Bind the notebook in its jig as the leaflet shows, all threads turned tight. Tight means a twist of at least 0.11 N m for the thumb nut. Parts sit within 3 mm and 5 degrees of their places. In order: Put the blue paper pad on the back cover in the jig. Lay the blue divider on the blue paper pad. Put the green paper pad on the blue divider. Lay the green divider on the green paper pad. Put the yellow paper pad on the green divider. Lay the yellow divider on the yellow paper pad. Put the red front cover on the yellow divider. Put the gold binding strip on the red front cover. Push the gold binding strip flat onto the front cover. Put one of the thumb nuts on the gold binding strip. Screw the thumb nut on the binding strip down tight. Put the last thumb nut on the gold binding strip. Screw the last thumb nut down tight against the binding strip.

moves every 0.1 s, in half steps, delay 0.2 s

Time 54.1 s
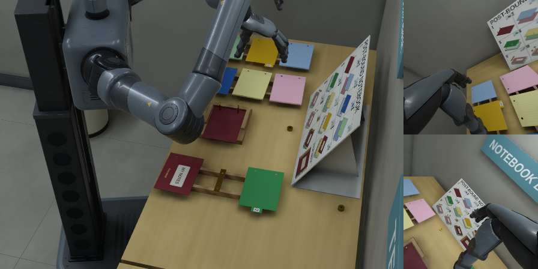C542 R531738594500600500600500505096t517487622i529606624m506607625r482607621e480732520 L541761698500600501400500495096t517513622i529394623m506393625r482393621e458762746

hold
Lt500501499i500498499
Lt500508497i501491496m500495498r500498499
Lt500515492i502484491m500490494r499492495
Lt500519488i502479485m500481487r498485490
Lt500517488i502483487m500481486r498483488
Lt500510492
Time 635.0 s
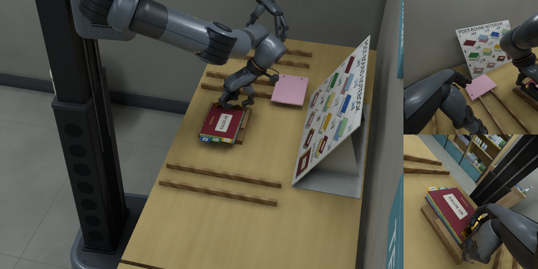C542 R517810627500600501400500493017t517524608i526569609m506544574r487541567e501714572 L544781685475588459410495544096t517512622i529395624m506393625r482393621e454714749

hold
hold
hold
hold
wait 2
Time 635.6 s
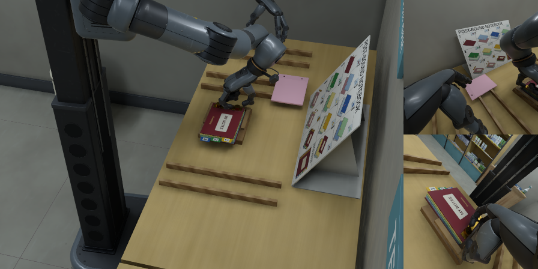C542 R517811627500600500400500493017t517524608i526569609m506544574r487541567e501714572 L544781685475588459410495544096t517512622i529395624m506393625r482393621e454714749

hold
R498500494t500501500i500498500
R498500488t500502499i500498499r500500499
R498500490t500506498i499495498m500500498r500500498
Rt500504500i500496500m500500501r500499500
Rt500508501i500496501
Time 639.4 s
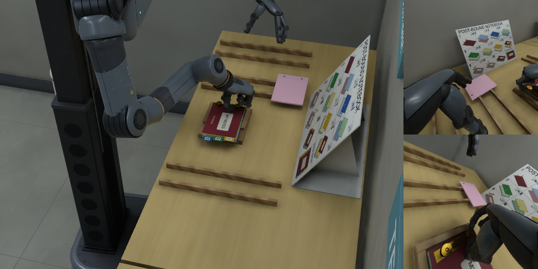C542 R520810625500600501594500534012t515526607i525564609m506545564r486542557e444751544 L544781685475588460410495544096t517512622i529395624m506393625r482393621e454714749

Rm500500506r500499505
Rm500500504r500500504
hold
Rm500500501
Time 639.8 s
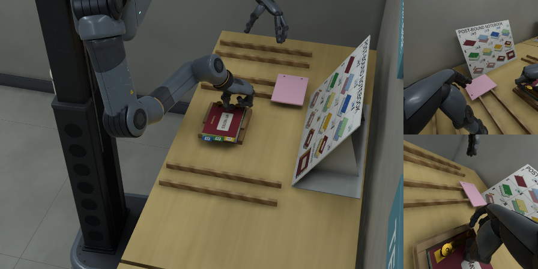C542 R520810625500600500594500534014t517525607i526567609m506544574r487540565e444751544 L544781685475588459410495544096t517512622i529395624m506393625r482393621e454714749

hold
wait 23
R500500500500474500500t501499500i500502500e525482473
R500502500500446500500
R502500500500422500500
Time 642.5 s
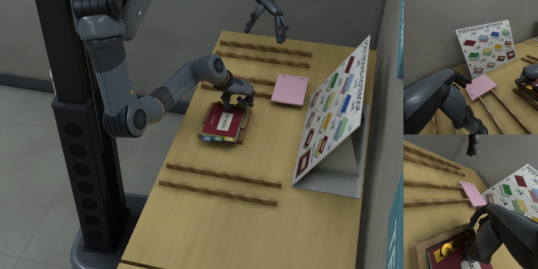C542 R519810625500600500593500537014t517525607i526567609m506544574r487540566e444751544 L544781685475588459410495544096t517512622i529395624m506393625r482393621e454714749

R502500502500404502500e620410438
R504500500500406502500
R504498498500416502500
R502498500500422502500
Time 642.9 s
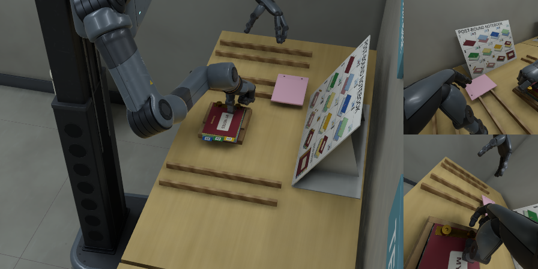C542 R519810626500600500554500584016t517524607i526569609m506544574r487540566e462739533 L544781685476588460410495544096t517512622i529395624m506393625r482393621e454714749

R504498496500430500500e609394532
R504498496500436500500e573432539
R500498500498432502500
R496498504498420502500
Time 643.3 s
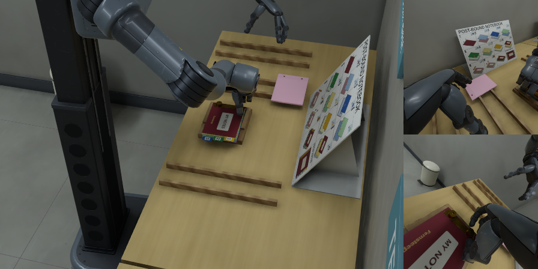C542 R520811626501600500494500600016t517524607i526569609m506544574r487540566e490713536 L544781685475588459410495544096t517512622i529395624m506393625r482393621e454714749

R494496506500412502500
R494496506500404504500
R494498504498398502500i500499500
R494500502498396500500e527502595
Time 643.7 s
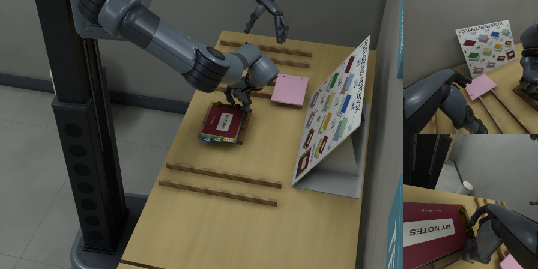C542 R519810626500600500435500576016t517524607i526569609m506544574r487540566e496715549 L544781685475588460410495544096t517512622i529395624m506393625r482393621e454714749

R496500500498398500500
R498498500498412500500
R498500500498430500500
R500500498498460500500
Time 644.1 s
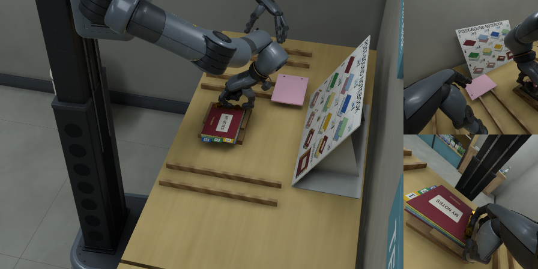C542 R517811627500600501402499518016t517524607i526569609m506544574r487540566e500715563 L544781685475588460410495544096t517512622i529395624m506393625r482393621e454714749

R500500498498486500500
hold
hold
hold
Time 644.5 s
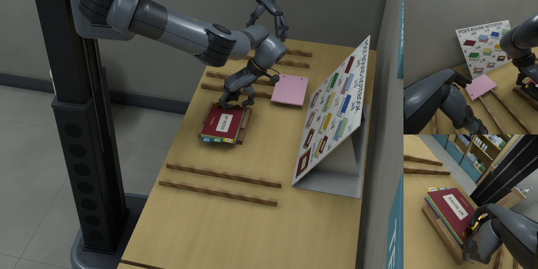C542 R517811627499600501400499492016t517524607i526569609m506544574r487540566e500715572 L544781685475588460410495544096t517512622i529395624m506393625r482393621e454714749

R500500500
hold
hold
hold
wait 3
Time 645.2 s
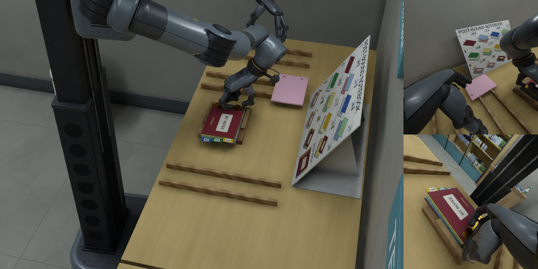C542 R517811626499600500400499493016t517524607i526569609m506544574r487540566e500715572 L544781685475588459410495544096t517512622i529395624m506393625r482393621e454714749

R498500496t500502500i500497500
R496500492i500498499e504492492
Rt500509498i499492497m500500498r500500498
Rt500504500i500496500m500500501r500500501
R500500498i500496501m500500501r500500501
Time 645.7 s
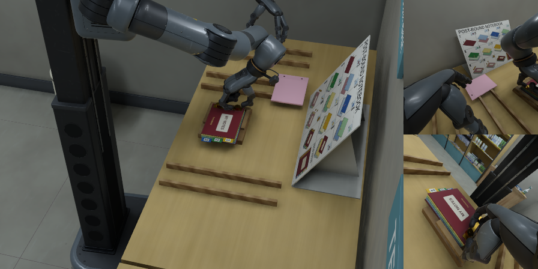C542 R517811626499600500400499493013t518526607i526566608m506544574r487540566e501715571 L544781685475588459410495544096t517512622i529395624m506393625r482393621e454714749

Rt500495501i500497502
Ri500496501
Ri500495500
Rt500501500i500498499
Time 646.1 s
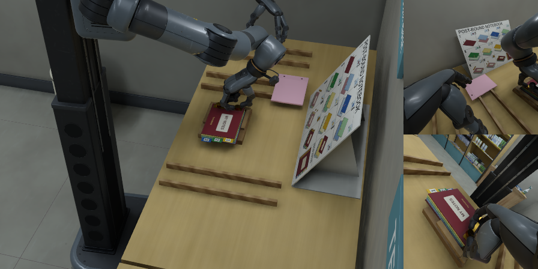C542 R517811625499600500400499493009t517527607i525561609m506544575r487540567e501714571 L544781685475588459410495544096t517512622i529395624m506393625r482393621e454714749

Rt501510497i500492495m500500498r500500498
Rt502517494i499486491m500500497r500500497
Rt503519491i499483488
Rt503517493m500500497r500500497
R500498500500506498500t503519492i499481488m500500497r500500497
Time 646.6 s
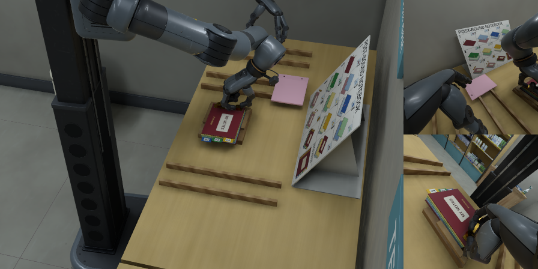C542 R517811625499600500400499493004t517530607i525557608m506544573r487540565e501714570 L544781685475588459410495544096t517512622i529395624m506393625r482393621e454714749

R502500502500534498500t503519491m500500497r500500497
R504500502502566500500m500500497r500500497
R504502502502580500500i498481486m500500497r500500497e490502436
R504502502502582500500
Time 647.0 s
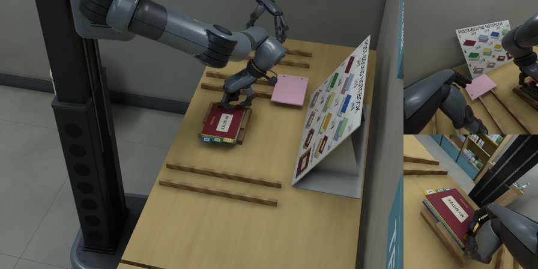C542 R517810626500600500401500511004t516531607i525557609m506544569r487540561e500715564 L544781685475588459410495544096t517512622i529395624m506393625r482393621e454714749

R504502502502582500500m500500497r500501498
R506502500502584500500e479496429
R506502498502584500500
R506502496500582498500t506519490m500501498r500501499
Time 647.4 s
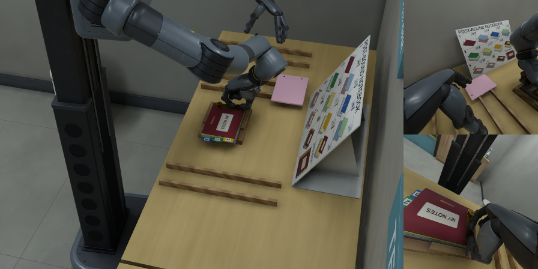C542 R518810626500600500426500567004t515531607i525557609m506544566r487541558e497714549 L544781685475588459410495544096t517512622i529395624m506393625r482393621e454714749

R504502496500578498500
R504504494502572498500
R502502496502550500500
hold
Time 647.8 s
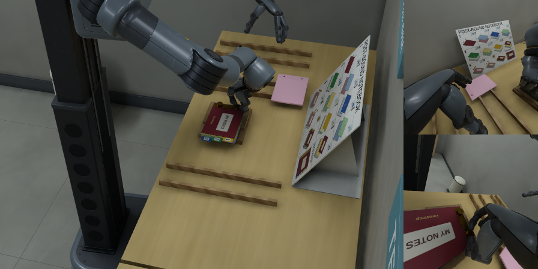C542 R519810626500600500477500597004t515531607i525557609m506545564r487542557e492711538 L544781685475588459410495544096t517512622i529395624m506393625r482393621e454714749

hold
R500502498
hold
hold
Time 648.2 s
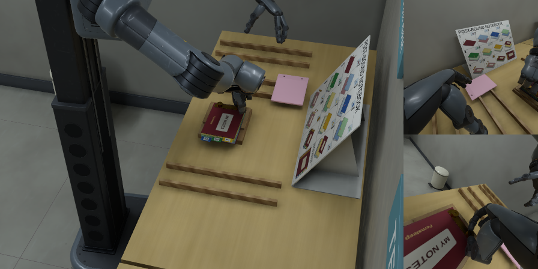C542 R519810626499600500492500600004t516531607i525557609m506545563r487542557e492711536 L544781685475588459410495544096t517512622i529395624m506393625r482393621e454714749

hold
hold
R500502498500502500500
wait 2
R500502498500500500500
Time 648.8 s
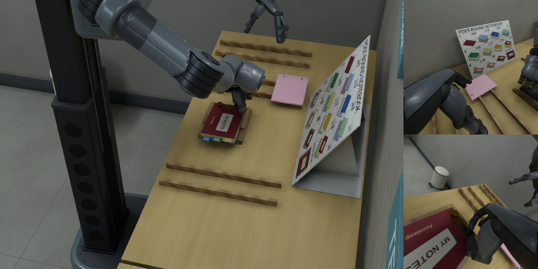C542 R519810626500600500493500600004t515531607i525557609m506545563r487542557e491711536 L544781685475588459410495544096t517512622i529395624m506393625r482393621e454714749

hold
R500502498500506500500
R500504496500530500500e469528479
R500504498500554500500
R498502496502554500500
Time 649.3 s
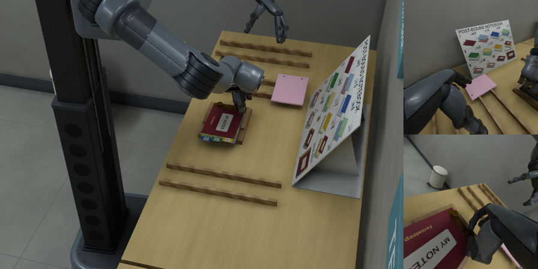C542 R519810626500600500497500600004t516531607i525557609m506545563r487542557e491711536 L544781685475588459410495544096t517512622i529395624m506393625r482393621e454714749

R498502496502530500500
R500502500500510500500
hold
hold
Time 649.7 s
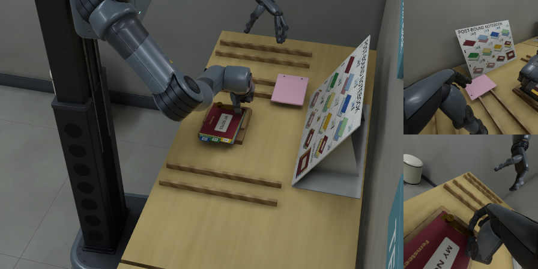C542 R519810624499600501527500596004t515531607i525557609m506545563r487542557e479722530 L544781685475588460410495544096t517512622i529395624m506393625r482393621e454714749

hold
Rt508519490r500501499
hold
hold
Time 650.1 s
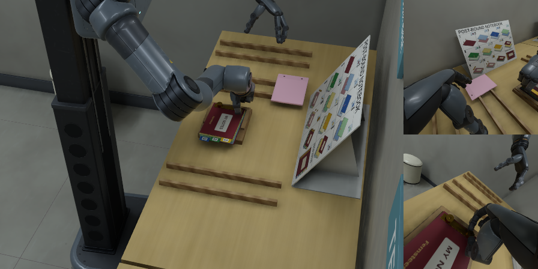C542 R519810625499600500527500596004t515531607i525557609m506545563r487542557e479722530 L544781685475588460410495544096t517512622i529395624m506393625r482393621e454714749

hold
hold
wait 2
R496502504500538500500
R496502502500570500500
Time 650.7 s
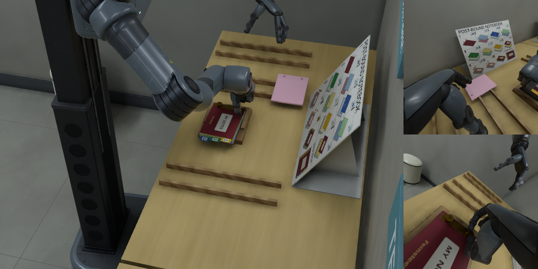C542 R519810625499600500527500596004t516531607i525557609m506545563r486543556e479722530 L544781685475588460410495544096t517512622i529395624m506393625r482393621e454714749

R496502498500554498500
R496502498500520498500
hold
R498502500500502500500
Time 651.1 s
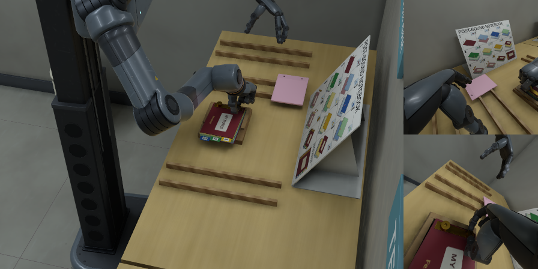C542 R520810624500600500558500582004t516531607i525557609m506545563r486543556e464736530 L544781685475588459410495544096t517512622i529395624m506393625r482393621e454714749

hold
R496502500
hold
hold
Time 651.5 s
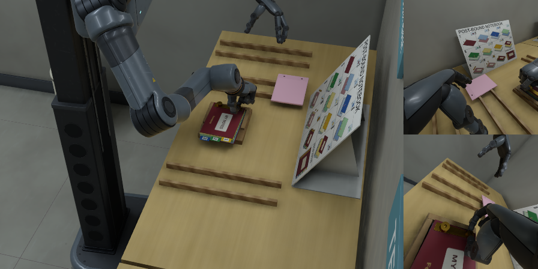C542 R520810624500600500559500581004t516531607i525557609m506545563r486543556e464736530 L544781685475588459410495544096t517512622i529395624m506393625r482393621e454714749

hold
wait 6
R496502500500528500500
R496502500500552500500
R496502500500540500500
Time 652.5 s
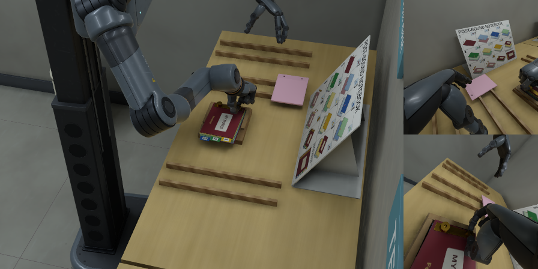C542 R520810624500600500561500579004t517531607i525557609m506545563r486543556e464736530 L544781685475588459410495544096t517512622i529395624m506393625r482393621e454714749

R496502500500516500500i499480485
R496502500
hold
hold
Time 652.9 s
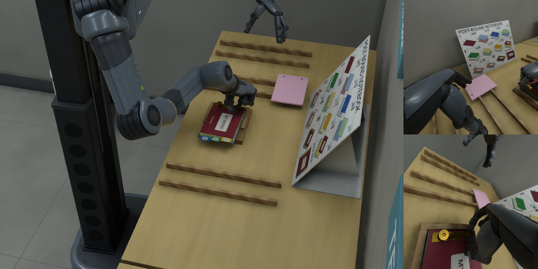C542 R520810624500600500578500563004t516531607i525557609m506545563r486543556e454743535 L544781685475588459410495544096t517512622i529395624m506393625r482393621e454714749

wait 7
Rt507518492
Rt503509496i499490494
Rt500499500i500499500
Ri500501500
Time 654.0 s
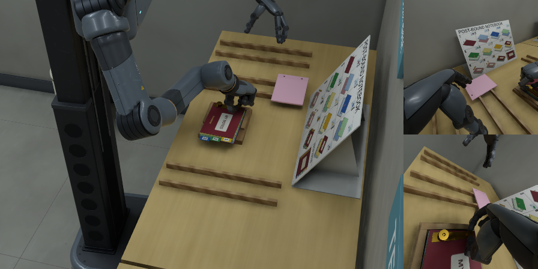C542 R520810624500600500578500563004t516531607i525557609m506545563r486543556e454743535 L544781685475588459410495544096t517512622i529395624m506393625r482393621e454714749

Rt500498500i500502500
Rt500497500i500502500
Rt500496500i500503500
Rt501492500i501511499m500499505r500498504
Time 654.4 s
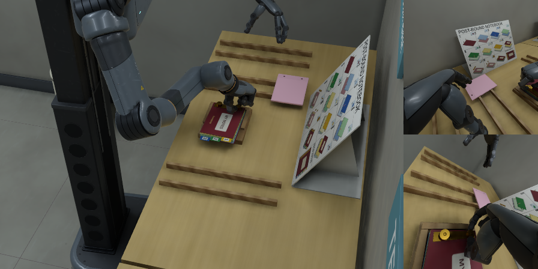C542 R519810624500600500578500563008t516528607i525560609m506545563r486543556e454744535 L544781685475588459410495544096t517512622i529395624m506393625r482393621e454714749

Rt501495500m500498507r500497506
Rt501498501i501506500m500498507r500498508
Rm500500506
Rt500501500m500501504r500500504
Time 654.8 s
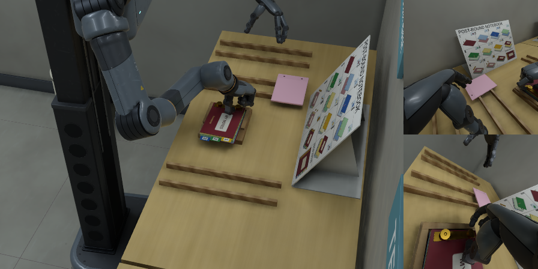C542 R519810624500600500578500563018t517522607i526569609m506543569r487540561e454744535 L544781685475588459410495544096t517512622i529395624m506393625r482393621e454714749

Rm500501503
Rr500500502
Rm500500501
hold
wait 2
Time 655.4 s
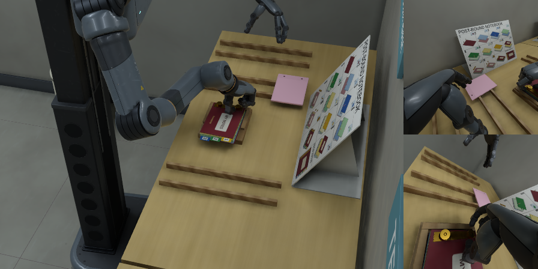C542 R520810624500600500578500563017t517523607i526569609m506544575r487540567e454744535 L544781685475588459410495544096t517512622i529395624m506393625r482393621e454714749

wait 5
R500500500500472500500
R500500502500444500500t500501500i500499500
R502500502500428500500
R504500500500418502500
R504498498500422502500
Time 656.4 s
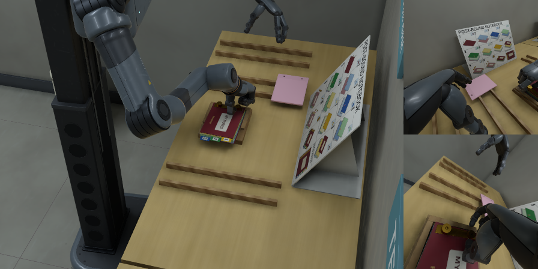C542 R519810625500600500551500586016t517524607i526569609m506544575r487540567e466734530 L544781685476588460410495544096t517512622i529395624m506393625r482393621e454714749

R506498498500432500500
R504498498498438500500e589412541
R502498498498438502500e556456544
R496498502498430502500
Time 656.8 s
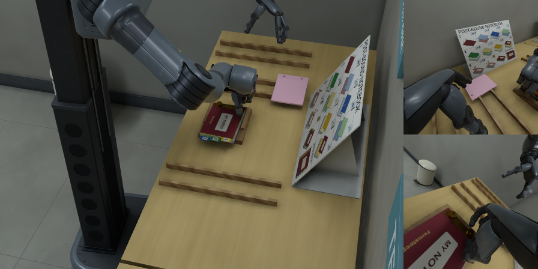C542 R520811625501600500499500600016t517524607i526568609m506544575r487540567e490712535 L544781685475588460410495544096t517512622i529395624m506393625r482393621e454714749

R494496504500420502500
R494496504500412502500
R494498504498402502500
R496500504498396502500e529506595
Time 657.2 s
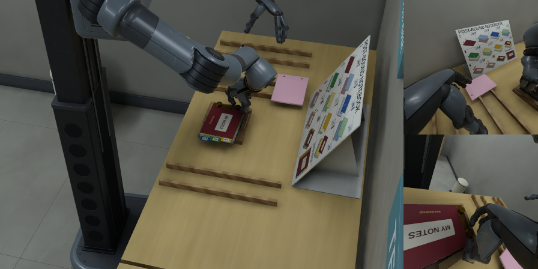C542 R519810625501600501443500582016t517524607i526569609m506544575r487540567e495713545 L544781685475588460410495544096t517512622i529395624m506393625r482393621e454714749

R496500504498394502500
R496498502496402500500
R496498500496418500500
R498500498498444500500e508494550
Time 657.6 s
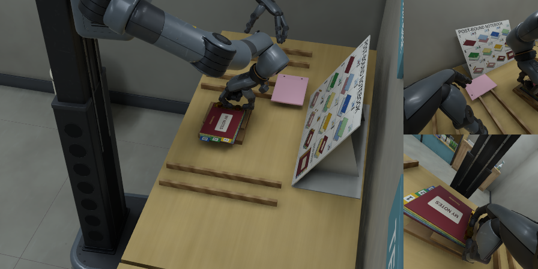C542 R518810626500600501402500519016t517524607i526569609m506544575r487540567e500715565 L544781685475588459410495544096t517512622i529395624m506393625r482393621e454714749

R500500496498474500500
hold
hold
R500500500
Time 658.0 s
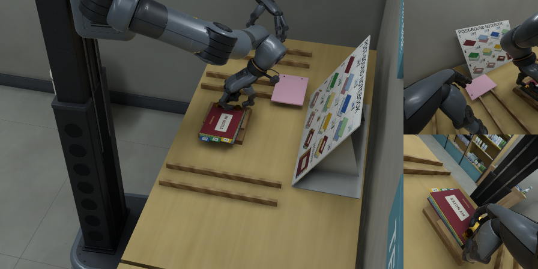C542 R517810626499600501400499493016t517524607i526569609m506544575r487540567e501714571 L544781685475588459410495544096t517512622i529395624m506393625r482393621e454714749

hold
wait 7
R498500498t500504500i499496499
R498502498t501504499i500496498m500500499r500500499
R498502498t500501500i500498500m500500501r500501500
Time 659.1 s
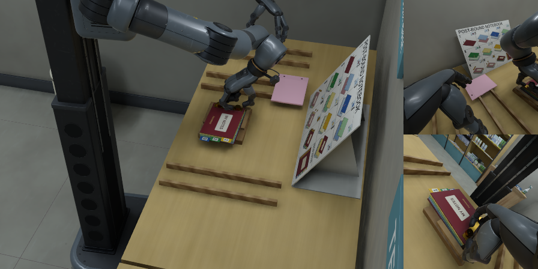C542 R517810626500600500400500493016t517524607i526569609m506544575r487540567e501714571 L544781685475588459410495544096t517512622i529395624m506393625r482393621e454714749

Rt500503500i500496500r500500501
Ri500496501m500500501r500500501
Rt500503500i500495500
Rt500503500i500495500
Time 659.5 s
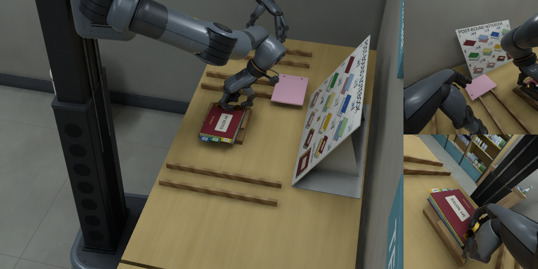C542 R517811625500600500400500493011t517527607i526565609m506544575r487541567e501714571 L544781685475588459410495544096t517512622i529395624m506393625r482393621e454714749

Rt500498500i500495500
Rt500499500i500499500
Rt501507497i499493496m500500498r500500498
Rt502516493i499487491m500500497r500500497
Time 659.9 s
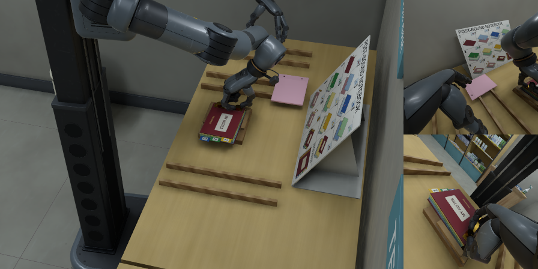C542 R517811625499600500400499493007t517528608i525559609m506544575r487540567e501714571 L544781685475588459410495544096t517512622i529395624m506393625r482393621e454714749

R502500500500506500500t503520491i499483488m500500497
R502500502500542500500m500500497r500500497
R504500502502574500500t503520491i498481488m500500497r500500497
R502500500502554500500m500500497r500500497
